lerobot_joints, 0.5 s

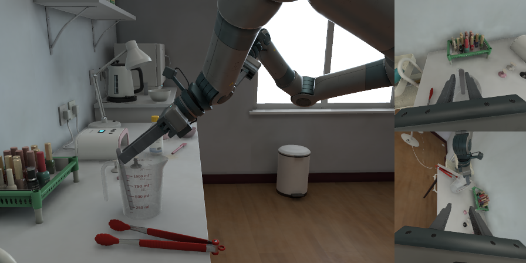R joints 68 13 -49 101 -105 72 -46, 623 152 944, 17 81 -56, 80 22 56, 55. L joints -46 126 21 120 -144 60 116, 664 505 829, 68 40 -62, 51 -86 0, 30. Torso joints 515. Camera 133 1058 1071, 51 -83 -25, -85 -52 0
{"right_j1.pos": 68.3, "right_j2.pos": 13.0, "right_j3.pos": -48.5, "right_j4.pos": 101.4, "right_j5.pos": -104.5, "right_j6.pos": 72.0, "right_j7.pos": -45.9, "right_grip.pos": 43, "left_j1.pos": -45.5, "left_j2.pos": 126.3, "left_j3.pos": 20.8, "left_j4.pos": 119.9, "left_j5.pos": -144.2, "left_j6.pos": 59.5, "left_j7.pos": 116.3, "left_grip.pos": 24, "t1.pos": 515.2}

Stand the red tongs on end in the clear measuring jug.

{"right_j1.pos": 68.3, "right_j2.pos": 13.0, "right_j3.pos": -48.5, "right_j4.pos": 101.4, "right_j5.pos": -104.5, "right_j6.pos": 72.0, "right_j7.pos": -45.8, "right_grip.pos": 43, "left_j1.pos": -28.6, "left_j2.pos": 121.7, "left_j3.pos": 12.9, "left_j4.pos": 124.9, "left_j5.pos": -132.1, "left_j6.pos": 53.2, "left_j7.pos": 99.2, "left_grip.pos": 55, "t1.pos": 515.1}
